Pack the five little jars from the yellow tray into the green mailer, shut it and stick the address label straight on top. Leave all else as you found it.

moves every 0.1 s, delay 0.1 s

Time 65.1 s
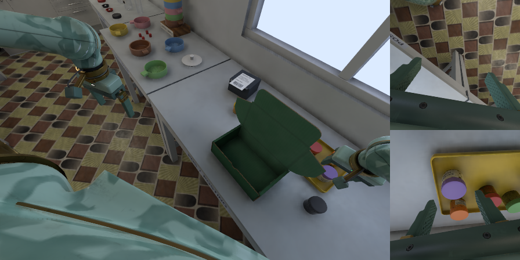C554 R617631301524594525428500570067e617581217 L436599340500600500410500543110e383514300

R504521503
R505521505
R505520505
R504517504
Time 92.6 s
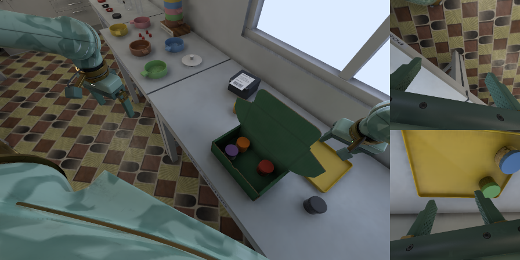C554 R614622327520594527420500559069e616571238 L436599340500600500410500543110e383514300

R484518549501496499500
R486516544501497499500
R488512535501497499500
R492506520
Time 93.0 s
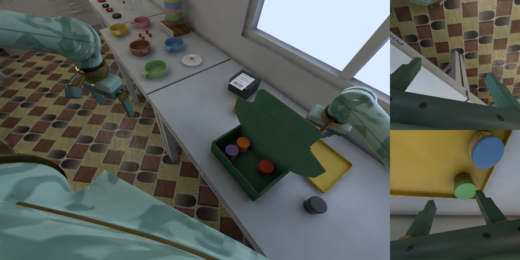C554 R610628342519594528417500556069e604571255 L436599340500600500410500543110e383514299

R496502506
hold
R499500500500500500500
hold
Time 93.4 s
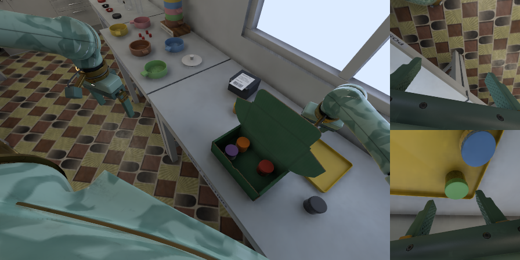C554 R609628344519594528417500555069e602571257 L436599340500600500410500543110e383514300

hold
R501508503
R503518506
R504523507
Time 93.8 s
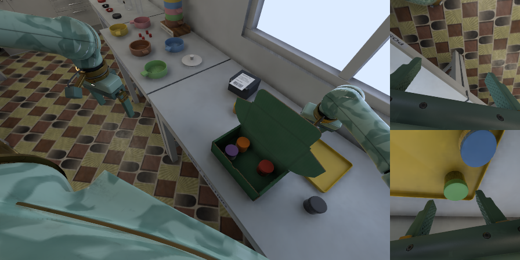C554 R610634346519594528417500555069e599572258 L436599340500600500410500543110e383514300

R504522508
R504521507
R504518506
R502510504
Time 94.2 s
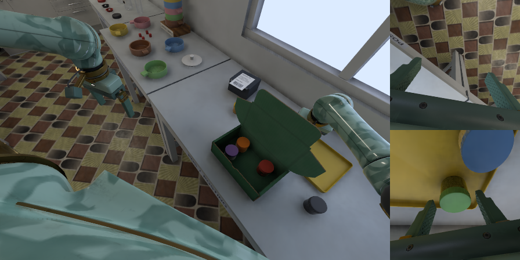C554 R611642349519594528417500555069e592572264 L436599340500600500410500543110e383514300

hold
hold
R501500499500500500472
hold
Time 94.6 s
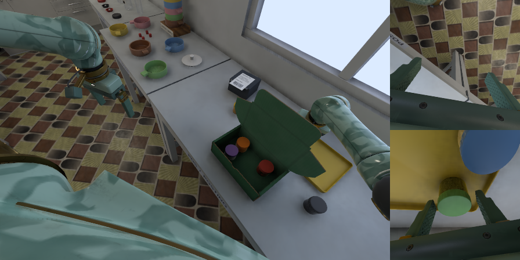C554 R611643349519594528417500555067e591571265 L436599340500600500410500543110e383514300

hold
hold
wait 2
R500483498
R501468495
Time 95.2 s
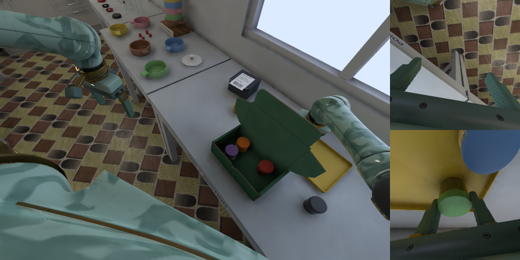C554 R611642349519594528417500555049e593571264 L436599340500600500410500543110e383514300

R504464484
R507470471500501501500e537501467
R511483459500502501500
R513496451500502500500
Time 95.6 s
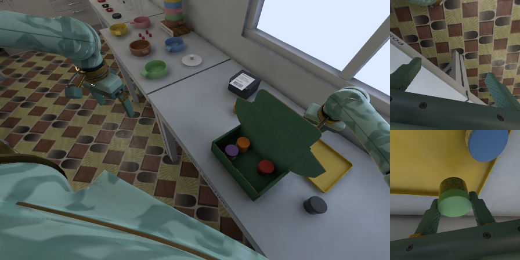C554 R614628341519594529417500556049e608572250 L436599340500600500410500543110e383514299

R513502448499502500500
R513503448499502501500
R512503448499502501500
R510502448500502500500
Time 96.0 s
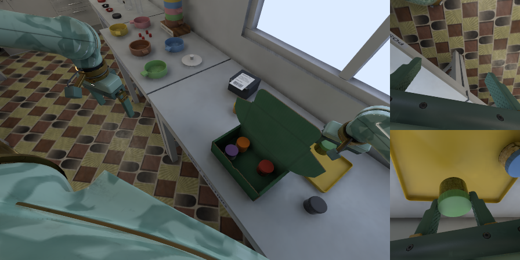C554 R620629319520594528419500559049e619574229 L436599340500600500410500543110e383514300

R505499447500503500500
R499497447
R489493450499502500500
R480489454499503500500
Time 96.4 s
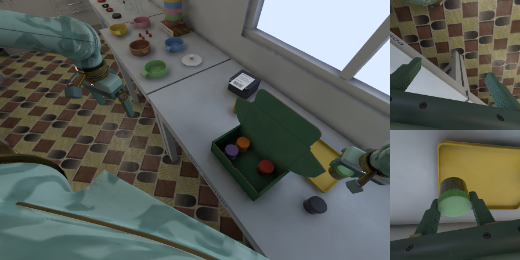C554 R621628296521594528421500561049e625569209 L436599340500600500410500543110e383514300

R471485461499503501500
R463482469499503501500
R457482478499503500500
R453482485499503500500
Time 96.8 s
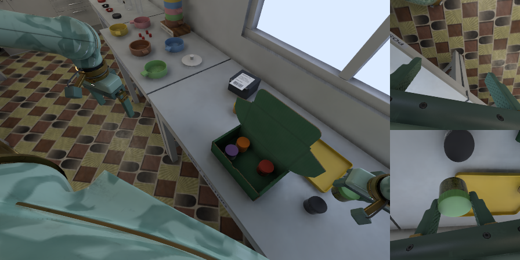C554 R607622281522594526424500565049e627566202 L436599340500600500410500543110e383514300

R450485494
R449489501500502500500
R450494510500503500500
R450498516
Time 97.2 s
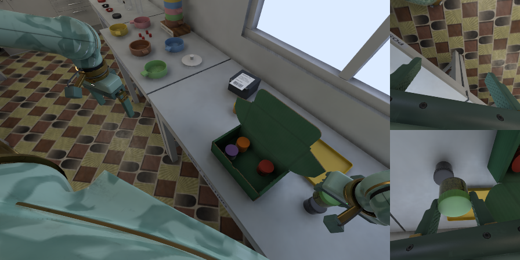C554 R586616279523594525426500568049e622573217 L436598340500600500410500543110e383514300

R453501522500502500500
R455504526500502500500
R458507529500502501500
R460509530500502501500
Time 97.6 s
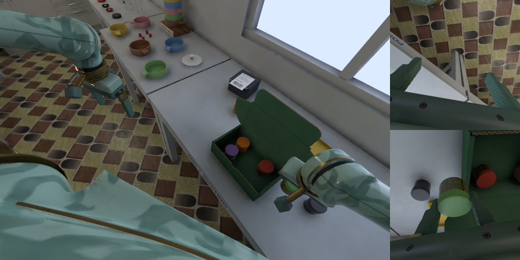C554 R566617289524594524429501570049e611578240 L436599340500600500410500543110e383514300

R466508526
R474506521501501500500
R486504512
hold
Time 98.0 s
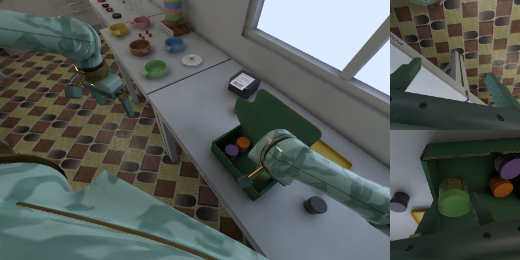C554 R552621300525594524430501572049e600580251 L436599340500600500410500543110e383514299

hold
hold
hold
hold
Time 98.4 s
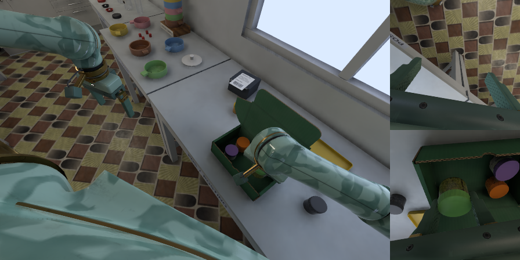C554 R552621300525594524430500572049e600580250 L436599340500600500410500543110e383514300

R500514500
R501530500
R501538500500499500500
R500539500
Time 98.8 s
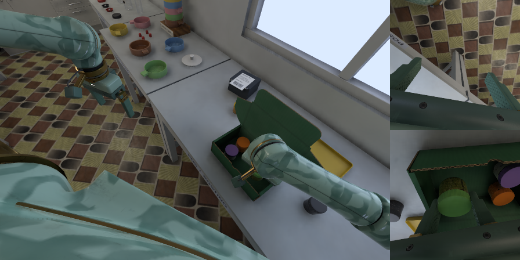C554 R552632300525594523430501572049e598586246 L436599340500600500410500543110e383514300

R500534500
R500524500501499500510
R500512500501499501508
hold
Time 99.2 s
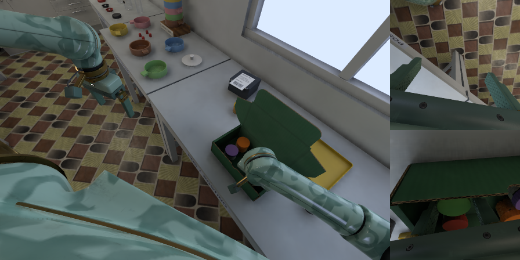C554 R552643301524594524429500571057e596590243 L436599340500600500410500543110e383514300

R500500499500500500500
hold
hold
hold
R500482500
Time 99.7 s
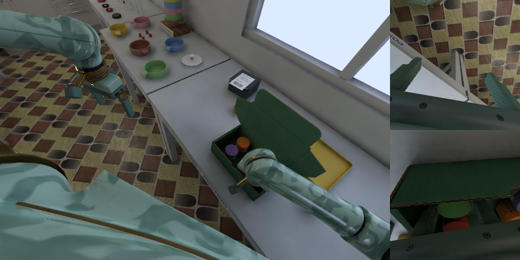C554 R552643300524594524429500571057e596590243 L436599340500600500410500543110e383514300

R501465499
R509457494500498500500
R518459487500496500503
R530473479500492500500
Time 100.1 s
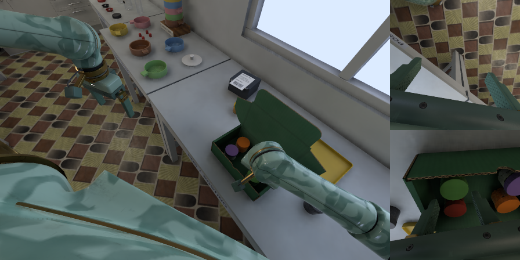C554 R556626298523594525427499568058e603585243 L436599340500600500410500543110e383514299

R540488473499489500500
R545496470499488500500
R546498470500488500500
R547499475500488500500
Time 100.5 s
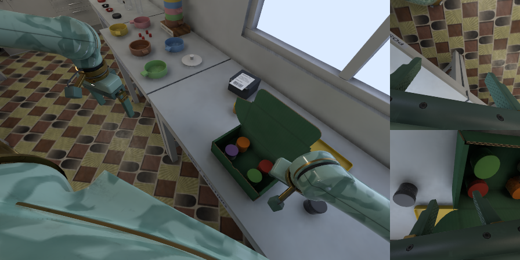C554 R572623287519594528417499556060e618578222 L436599340500600500410500543110e383514300

R550499481500487499500
R552498490500486499503
R552497500500486500500
R550496512500485500500
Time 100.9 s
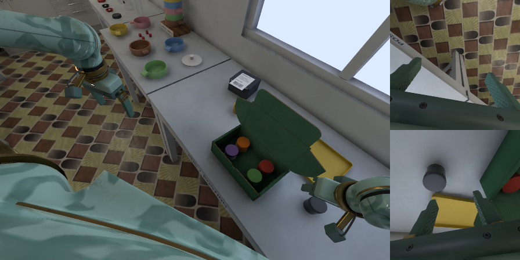C554 R594623281513594531408500539063e627564202 L436598340500600500410500543110e383514300

R545496523500484500500
R532498536501482500500
R517501546501481500503
R500503551500482500500
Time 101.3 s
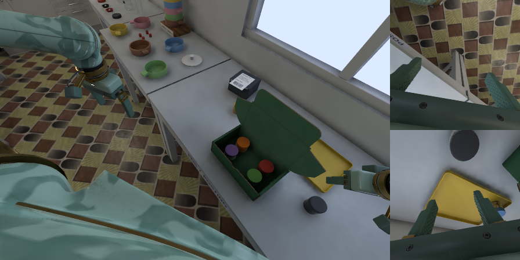C554 R611622293505594534401500515066e627564207 L436598340500600500410500543110e383514300

R487505552500484499500
R479507551500487499500
R474507549500489499500
R470507548501489499500
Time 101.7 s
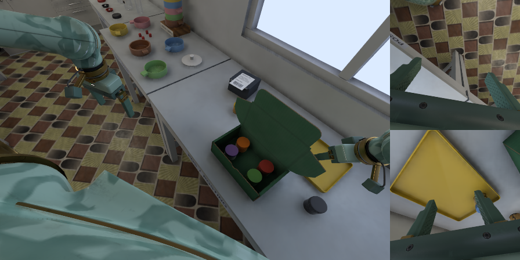C554 R606625315497594534400499493066e621570228 L436599340500600500410500543110e383514300

R469507546501488500503
R472506540500489500500
R477505531500492499500
R485503517501495499500
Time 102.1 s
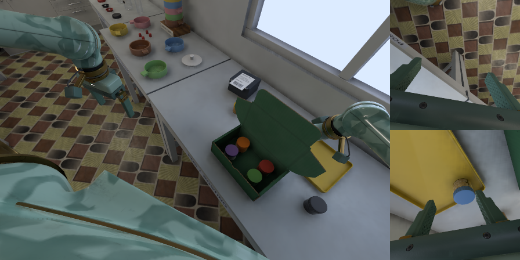C554 R595628333491594533403499477069e611573245 L436599340500600500410500543110e383514299

hold
R498500500
R499500500500500500500
hold
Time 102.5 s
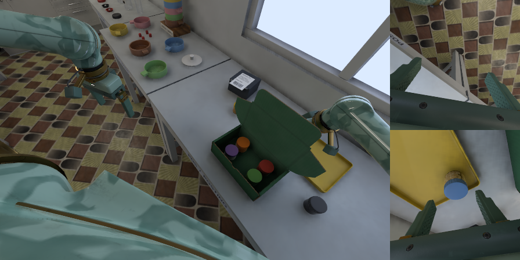C554 R592629336491594533403500474069e609573247 L436598340500600500410500543110e383514300

hold
hold
R499508503
R498517506
